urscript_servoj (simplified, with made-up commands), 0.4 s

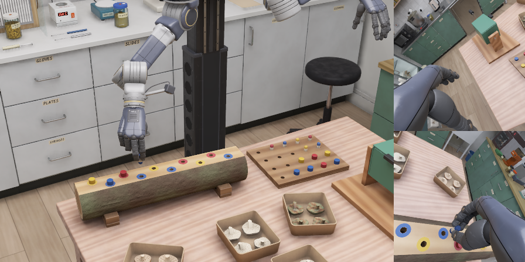R joints 67 60 -46 71 37 -78 9, 531 -569 1044, 0 0 -100, 88 -48 0, 4, tips 15 38 124, 24 57 125, 7 57 125, -10 42 58, -22 41 53. L joints -29 104 62 104 -74 -104 -71, 458 319 1237, 0 0 -100, -100 0 0, 96, tips 15 12 123, 21 -106 124, 4 -106 125, -13 -107 122, -28 -104 102. Torso joints 655. Base. Camera 1801 -1053 1915, -76 40 -51, 47 88 -1
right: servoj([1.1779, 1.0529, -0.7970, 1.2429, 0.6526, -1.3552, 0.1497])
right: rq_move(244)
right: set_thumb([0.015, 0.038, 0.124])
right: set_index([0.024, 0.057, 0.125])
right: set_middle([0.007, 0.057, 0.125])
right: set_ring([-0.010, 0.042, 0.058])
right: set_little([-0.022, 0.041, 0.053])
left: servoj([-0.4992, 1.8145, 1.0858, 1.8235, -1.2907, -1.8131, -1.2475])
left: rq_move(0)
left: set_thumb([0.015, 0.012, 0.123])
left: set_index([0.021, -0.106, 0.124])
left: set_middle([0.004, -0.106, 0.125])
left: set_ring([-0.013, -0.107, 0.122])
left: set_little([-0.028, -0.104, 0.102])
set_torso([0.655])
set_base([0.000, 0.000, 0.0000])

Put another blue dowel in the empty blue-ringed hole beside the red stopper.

right: servoj([1.1756, 1.0033, -0.8086, 1.2218, 0.6250, -1.2974, 0.1368])
right: rq_move(255)
right: set_thumb([0.016, 0.043, 0.122])
right: set_index([0.023, 0.054, 0.124])
right: set_middle([0.006, 0.053, 0.123])
right: set_ring([-0.010, 0.042, 0.059])
right: set_little([-0.021, 0.041, 0.053])
set_base([0.000, 0.000, -0.0002])
